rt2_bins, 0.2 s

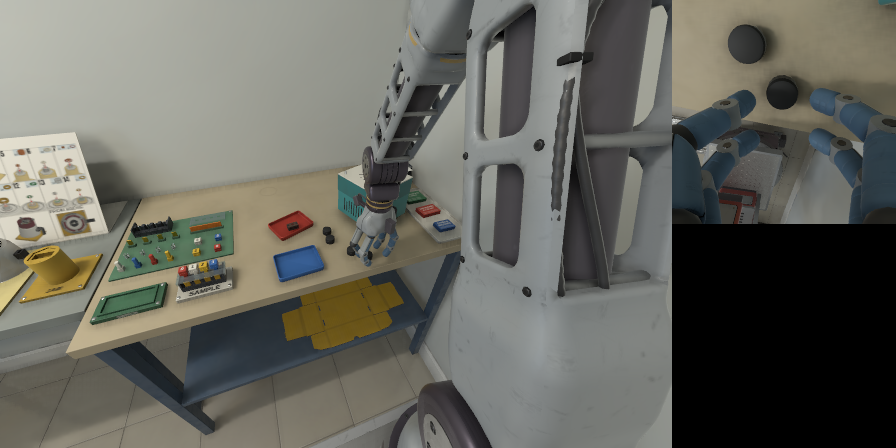R 725 -82 35, 0 0 -100, 25 -97 0, 41, tips 18 -29 147, 18 28 147, -18 29 147, -18 -29 147. Base. Head -19 39. Camera 321 162 503, 74 -26 -63, -33 -94 0

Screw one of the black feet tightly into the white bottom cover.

0 127 128 119 128 128 128 181 128 129 127 128 126 127 128 126 127 128 131 127 128 128 128 128 128
